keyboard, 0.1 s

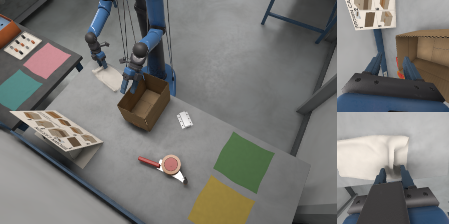R -531 1213 961, 6 98 -21, -80 17 58, 42. L -260 950 580, -38 68 -63, 56 71 43, 58. Base. Camera 1239, -4 90 43, 100 5 0

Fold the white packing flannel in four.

R> a1 r3 w1 x3 L> a13 f4 w11 i2 l1 x3
